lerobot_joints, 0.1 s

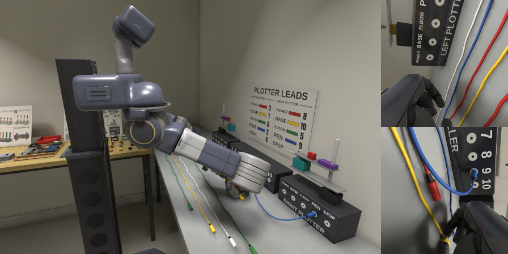R joints 23 65 -113 104 17 -112 74, 430 -164 1, 3 -65 -76, 100 0 4, 1, tips 17 35 106, 18 58 107, 7 44 71, -10 40 64, -21 39 57. L joints 87 78 -116 114 9 -67 42, 427 455 42, 2 66 -75, -100 0 -3, 10, tips 18 -29 106, 18 -64 108, 7 -44 74, -10 -40 66, -21 -39 60. Torso joints 526. Base. Camera 39 -736 486, 29 92 -27, 95 -30 -1
{"right_j1.pos": 22.8, "right_j2.pos": 65.1, "right_j3.pos": -113.1, "right_j4.pos": 103.9, "right_j5.pos": 17.3, "right_j6.pos": -111.6, "right_j7.pos": 74.1, "right_grip.pos": 1, "right_thumb_x.pos": 17.1, "right_thumb_y.pos": 35.3, "right_thumb_z.pos": 105.5, "right_index_x.pos": 18.4, "right_index_y.pos": 58.1, "right_index_z.pos": 107.3, "right_middle_x.pos": 6.7, "right_middle_y.pos": 44.0, "right_middle_z.pos": 71.4, "right_ring_x.pos": -10.2, "right_ring_y.pos": 40.3, "right_ring_z.pos": 63.6, "right_little_x.pos": -21.3, "right_little_y.pos": 38.9, "right_little_z.pos": 57.1, "left_j1.pos": 86.8, "left_j2.pos": 77.5, "left_j3.pos": -116.3, "left_j4.pos": 114.1, "left_j5.pos": 8.8, "left_j6.pos": -67.0, "left_j7.pos": 42.2, "left_grip.pos": 10, "left_thumb_x.pos": 17.6, "left_thumb_y.pos": -29.3, "left_thumb_z.pos": 106.2, "left_index_x.pos": 17.5, "left_index_y.pos": -64.4, "left_index_z.pos": 107.9, "left_middle_x.pos": 6.6, "left_middle_y.pos": -43.9, "left_middle_z.pos": 73.8, "left_ring_x.pos": -9.7, "left_ring_y.pos": -40.4, "left_ring_z.pos": 66.3, "left_little_x.pos": -21.5, "left_little_y.pos": -39.1, "left_little_z.pos": 59.6, "t1.pos": 525.7, "forward.pos": 0.0, "left.pos": 0.0, "turn_left.pos": 0.0}

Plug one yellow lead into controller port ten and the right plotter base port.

{"right_j1.pos": 22.8, "right_j2.pos": 65.4, "right_j3.pos": -112.5, "right_j4.pos": 104.5, "right_j5.pos": 17.8, "right_j6.pos": -112.1, "right_j7.pos": 73.5, "right_grip.pos": 0, "right_thumb_x.pos": 20.1, "right_thumb_y.pos": 54.2, "right_thumb_z.pos": 94.5, "right_index_x.pos": 22.4, "right_index_y.pos": 39.1, "right_index_z.pos": 95.3, "right_middle_x.pos": 6.7, "right_middle_y.pos": 44.0, "right_middle_z.pos": 68.4, "right_ring_x.pos": -10.2, "right_ring_y.pos": 40.4, "right_ring_z.pos": 61.3, "right_little_x.pos": -20.2, "right_little_y.pos": 39.6, "right_little_z.pos": 54.9, "left_j1.pos": 86.8, "left_j2.pos": 77.6, "left_j3.pos": -116.2, "left_j4.pos": 114.1, "left_j5.pos": 8.8, "left_j6.pos": -67.0, "left_j7.pos": 42.2, "left_grip.pos": 10, "left_thumb_x.pos": 17.9, "left_thumb_y.pos": -29.3, "left_thumb_z.pos": 106.6, "left_index_x.pos": 17.3, "left_index_y.pos": -64.2, "left_index_z.pos": 107.9, "left_middle_x.pos": 6.6, "left_middle_y.pos": -43.9, "left_middle_z.pos": 74.0, "left_ring_x.pos": -9.7, "left_ring_y.pos": -40.4, "left_ring_z.pos": 66.4, "left_little_x.pos": -21.4, "left_little_y.pos": -38.6, "left_little_z.pos": 59.4, "t1.pos": 525.5, "forward.pos": 0.0, "left.pos": 0.0, "turn_left.pos": 0.0}
